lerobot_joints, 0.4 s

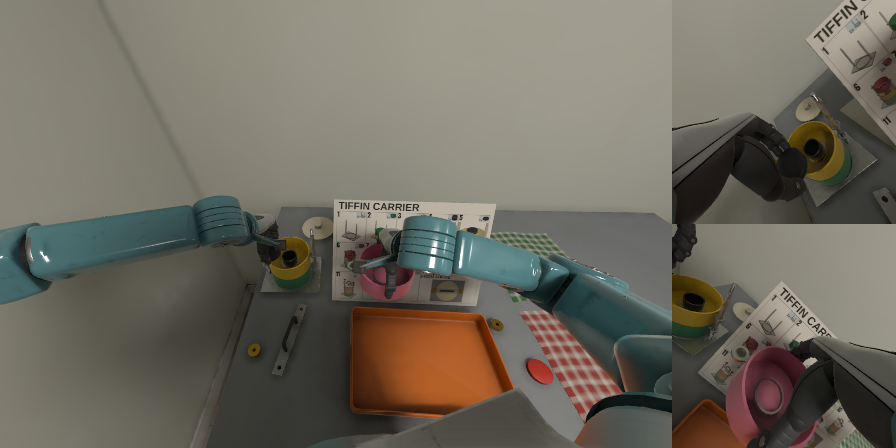R joints 45 44 -52 141 25 -114 81, 391 -204 210, 0 -1 -100, 95 -31 0, 96, tips 15 -22 117, 22 113 120, 4 111 124. L joints 90 26 -97 104 46 -67 73, 517 44 198, 1 0 -100, -97 26 -1, 45, tips 15 -16 124, 21 -77 126, 4 -77 125. Torso joints 350. Base. Head -15 44. Camera 133 -21 630, 69 -19 -70, -26 -97 0
{"right_j1.pos": 45.2, "right_j2.pos": 44.4, "right_j3.pos": -52.2, "right_j4.pos": 141.0, "right_j5.pos": 25.5, "right_j6.pos": -113.7, "right_j7.pos": 80.7, "right_grip.pos": 100, "right_thumb_x.pos": 15.5, "right_thumb_y.pos": -21.6, "right_thumb_z.pos": 117.0, "right_index_x.pos": 21.9, "right_index_y.pos": 112.9, "right_index_z.pos": 119.8, "right_middle_x.pos": 4.3, "right_middle_y.pos": 110.9, "right_middle_z.pos": 123.8, "left_j1.pos": 89.6, "left_j2.pos": 26.3, "left_j3.pos": -97.5, "left_j4.pos": 103.6, "left_j5.pos": 46.5, "left_j6.pos": -67.5, "left_j7.pos": 73.1, "left_grip.pos": 47, "left_thumb_x.pos": 14.9, "left_thumb_y.pos": -16.4, "left_thumb_z.pos": 124.2, "left_index_x.pos": 21.0, "left_index_y.pos": -76.7, "left_index_z.pos": 125.7, "left_middle_x.pos": 4.0, "left_middle_y.pos": -76.6, "left_middle_z.pos": 125.3, "t1.pos": 350.3, "forward.pos": 0.0, "left.pos": 0.0, "turn_left.pos": 0.0, "pan.pos": -15.0, "tilt.pos": 44.0}

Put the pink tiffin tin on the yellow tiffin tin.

{"right_j1.pos": 45.1, "right_j2.pos": 44.4, "right_j3.pos": -52.3, "right_j4.pos": 141.1, "right_j5.pos": 25.5, "right_j6.pos": -113.7, "right_j7.pos": 80.7, "right_grip.pos": 100, "right_thumb_x.pos": 13.2, "right_thumb_y.pos": -19.5, "right_thumb_z.pos": 117.3, "right_index_x.pos": 20.3, "right_index_y.pos": 100.1, "right_index_z.pos": 124.1, "right_middle_x.pos": 5.3, "right_middle_y.pos": 100.9, "right_middle_z.pos": 125.1, "left_j1.pos": 86.1, "left_j2.pos": 16.4, "left_j3.pos": -98.9, "left_j4.pos": 86.2, "left_j5.pos": 44.7, "left_j6.pos": -60.3, "left_j7.pos": 70.0, "left_grip.pos": 32, "left_thumb_x.pos": 15.0, "left_thumb_y.pos": -23.1, "left_thumb_z.pos": 123.4, "left_index_x.pos": 20.6, "left_index_y.pos": -72.4, "left_index_z.pos": 125.3, "left_middle_x.pos": 4.1, "left_middle_y.pos": -73.8, "left_middle_z.pos": 124.4, "t1.pos": 350.8, "forward.pos": -0.1, "left.pos": -0.2, "turn_left.pos": 0.0, "pan.pos": -14.9, "tilt.pos": 44.0}
